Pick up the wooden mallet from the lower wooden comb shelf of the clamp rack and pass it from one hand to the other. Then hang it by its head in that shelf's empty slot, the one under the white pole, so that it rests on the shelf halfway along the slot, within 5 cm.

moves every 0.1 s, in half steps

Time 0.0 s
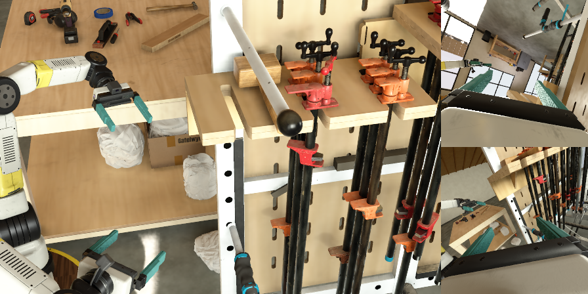C536 R451731483537524590590514459110e353694466 L431731606553528420580514558110e343696592

R498498499500500500484 L498498499500500500460
R501492508501502498500 L500498497501500498460
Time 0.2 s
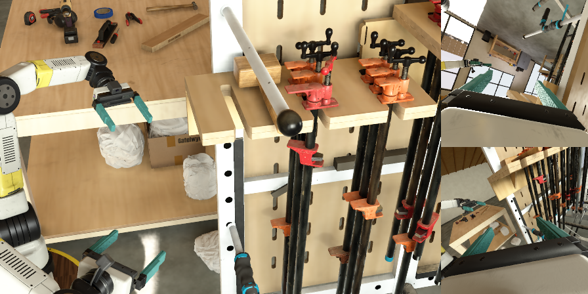C536 R452730483537524590590514459110e353694466 L432731606553528420580514558110e343696592

R510482524501504496500 L501500496504502498460
R520466541500508493500 L501500496505502496500
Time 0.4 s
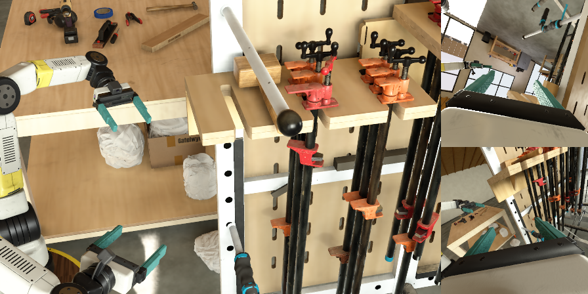C536 R453728487539523589590513458094e351694466 L432731605553529420581513558089e343696591

R530452555501512491500 L503500495508502496466
R533440567502516487500 L507500493509504494500
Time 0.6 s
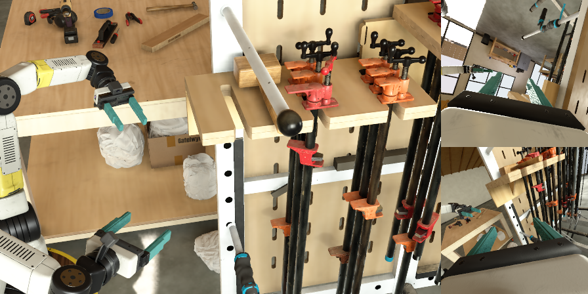C536 R457722494544521587588510453094e348695467 L433731605552530421581509557066e343696591

R537434572503518485500 L510500492510504492500
R536430574503518485500 L509500491513504492500
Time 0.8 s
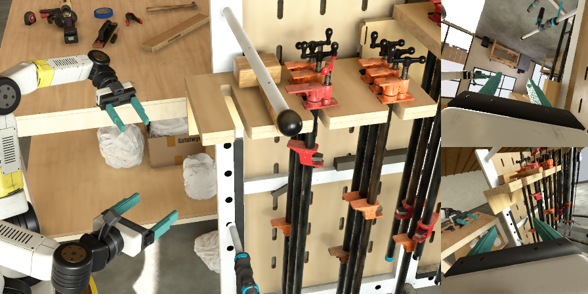C536 R462715502551517584585505448094e343695467 L434731604552532421583504556066e343696591

R536428574503520485500 L511500488516506491500
R536428574504522483500 L514500488516506491500
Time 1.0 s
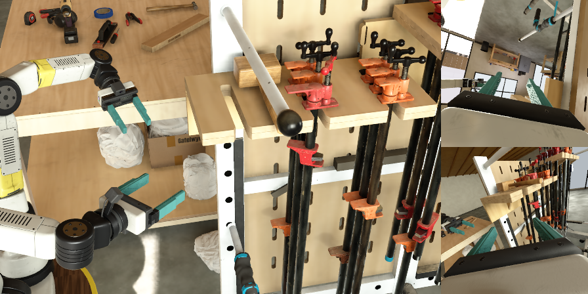C536 R466707510558514581581501442094e340696467 L436732603551535422584498554066e344695590

R535426576504522483500 L512500489514506490500
R533426575504522483500 L511500488515506489500
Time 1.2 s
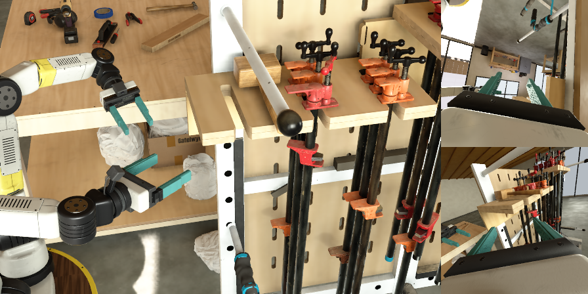C536 R470700519564509576576497436094e339696468 L437732602551537422585492552066e345695589

R532428576506522485500 L511500488515506489500
R530434579506522487500 L512500486516506491500
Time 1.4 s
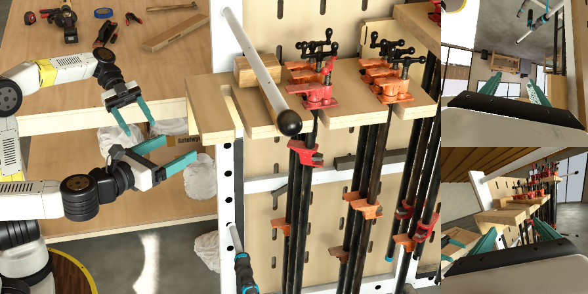C536 R474692528570504571571495430094e339696468 L439732601551540424586486549066e346695588

R529440584505524489500 L511500488514506490500
R528446586505524489500 L511498488515506489500
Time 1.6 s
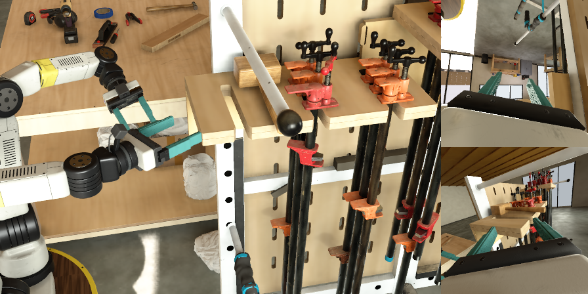C536 R478686537577501564564493424094e340695469 L440732599550542425586480546066e347695587

R526452592506524492500 L509498487515506489500
R525458593505524496500 L509498487515506489500
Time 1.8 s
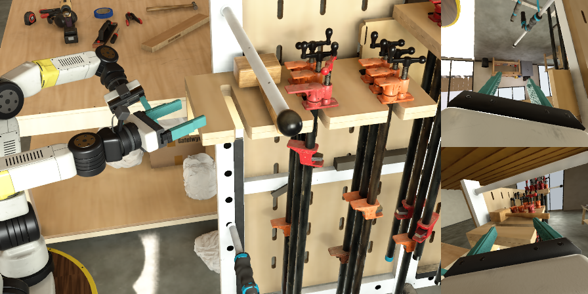C536 R481681547582498557557493418094e345694470 L442732598551545426586473543066e348694584

R521466595504524501500 L508498489514506490500
R518472596505526503500 L508498489514506490500
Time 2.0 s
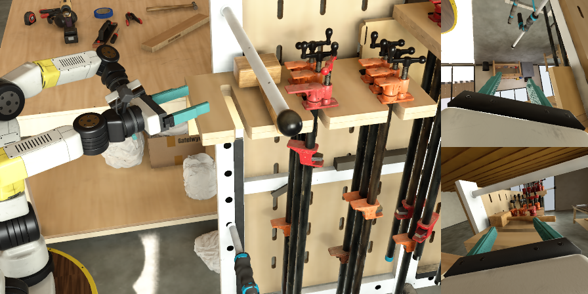C536 R484679558587498550550495413094e352693472 L443732597551547428586468539066e349694582

R516476599507526505500 L508498489514506490500
R516484599507524507500 L506498487512506489500
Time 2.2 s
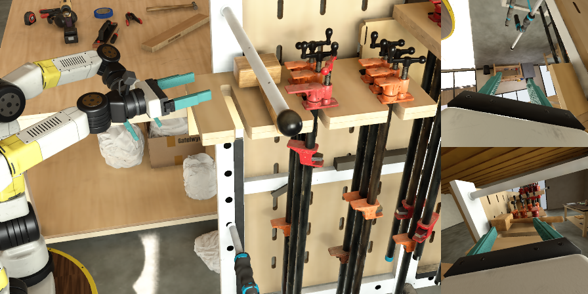C536 R486677569591499541541498409094e362692476 L444732596551549429586462536066e350693580

R516492599506524512500 L506498487511506491500
R512502594504524515500 L505498489510506492500
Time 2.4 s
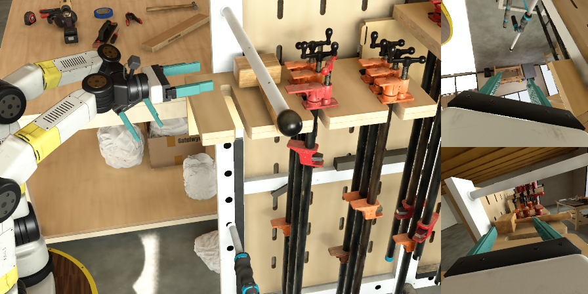C536 R488676580594504533533502405094e375693483 L445732595551550430585458532066e351693578

R510510587503522517500 L503498492509504494500
R506512572502518514500 L500496493506502495500e507500490
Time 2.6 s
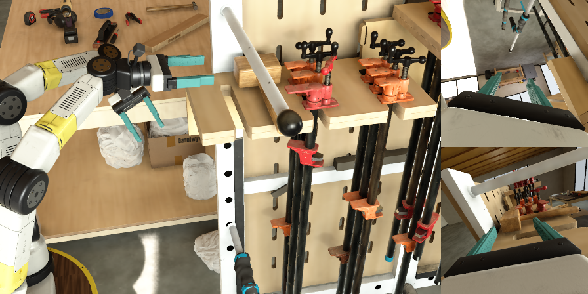C536 R489678590596510525525505403094e387696493 L446732595551551431584455530066e352693576

R503510551503514510500 L500498493505502496500e506500495
R500506527503508507500 Le500500503
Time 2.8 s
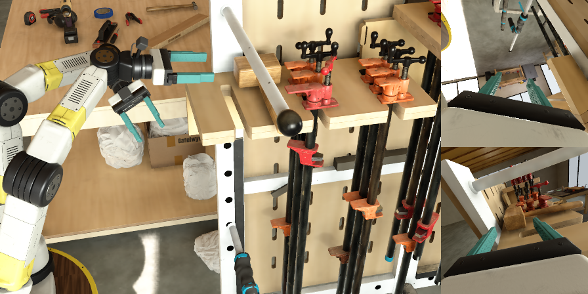C536 R490679595597514521520507402094e393699502 L446732594552552432584454528066e353693574

L496498495
hold
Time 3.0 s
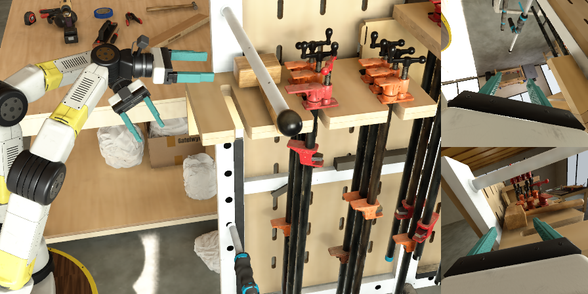C536 R490679596597514520520507402094e394699504 L446731594552552432584454528066e353693574

hold
hold
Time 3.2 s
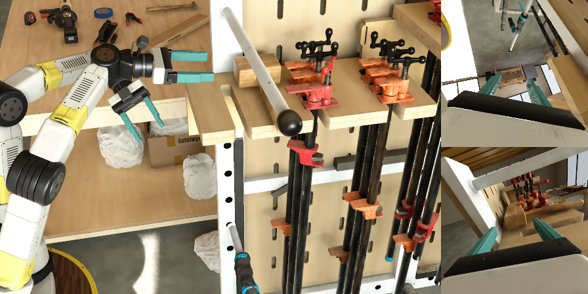C536 R490679595597514520520507402094e394699504 L446731594551552432584454528066e353693574

R498498499
hold
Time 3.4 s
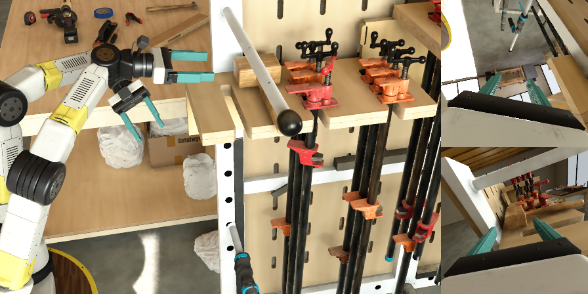C536 R490679596597514520520507402094e394699504 L446731594551552432584454528066e353693574

L495498494
hold
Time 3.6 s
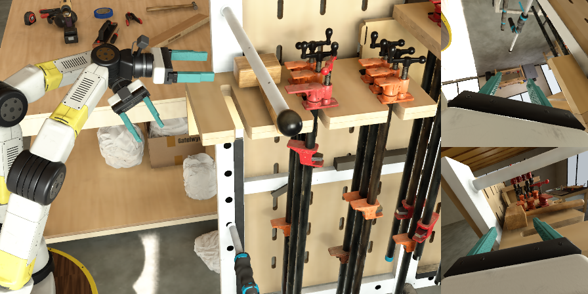C536 R490679596597514520520507402094e394699505 L446731594551552432584454528066e353693574

hold
L498498496
hold
R500498497
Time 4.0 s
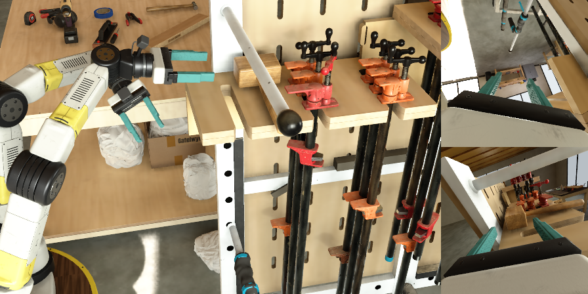C536 R490679596597514520520507402094e394699504 L446731594551552432584454528066e354693573

R511500498
R528504502
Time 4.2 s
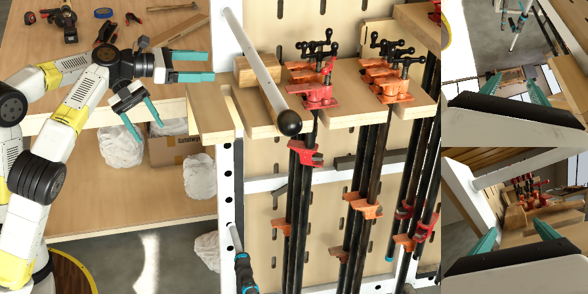C536 R491679596597514520520507402094e394700505 L446731594551552432584454528066e354693573

R544506507
R558506509
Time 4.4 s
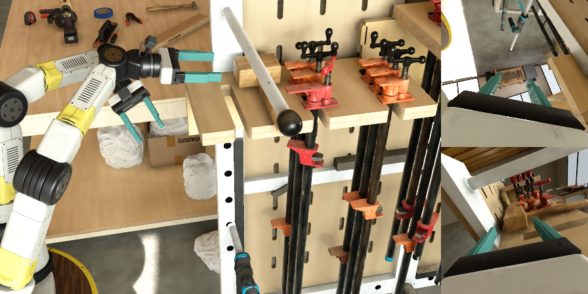C536 R496680597597514520520507402094e397701507 L446731594551552432584454528066e354693573

R567508513
R570508512
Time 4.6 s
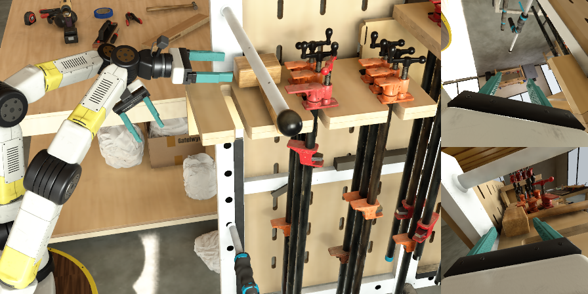C536 R504681598597515520520507402094e402705511 L446731594552552432584454528066e354693573

R559506510
R545504505
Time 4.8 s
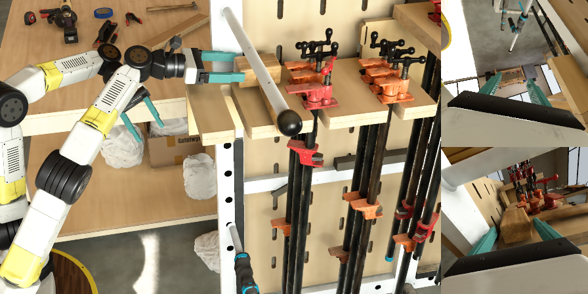C536 R511682600597515520520507402094e406708516 L446731594552552432584454528066e354693573

R530502502
R520502502
